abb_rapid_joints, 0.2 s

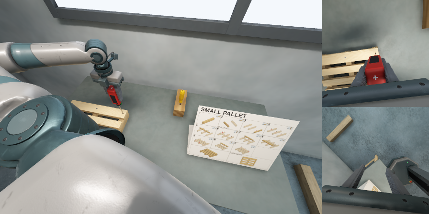R joints 118 89 -107 116 -84 100 -38, 417 -544 341, 0 1 -100, -91 40 0, 73. L joints 97 101 -106 137 82 -86 61, 309 495 222, -1 1 -100, 42 -91 -2, 42. Torso joints 773. Base. Head 37 54. Camera 109 42 729, 47 36 -81, 61 -80 0
T_ROB_R: MoveAbsJ [118.3,89.0,-106.6,116.2,-84.2,100.1,-38.4], vmax, fine, tool0;
T_ROB_R: g_MoveTo 72.6;
T_ROB_L: MoveAbsJ [96.9,100.8,-105.6,136.6,82.3,-85.6,61.0], vmax, fine, tool0;
T_ROB_L: g_MoveTo 41.8;
Set_torso [773.2];
Set_base [0.0,0.0,0.0];
Set_head [37.2,53.8];

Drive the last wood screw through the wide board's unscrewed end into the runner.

T_ROB_R: MoveAbsJ [118.4,88.8,-106.6,116.2,-84.1,100.2,-38.3], vmax, fine, tool0;
T_ROB_L: MoveAbsJ [96.2,101.0,-107.0,136.1,81.3,-83.4,60.1], vmax, fine, tool0;
T_ROB_L: g_MoveTo 31.9;
Set_torso [772.2];
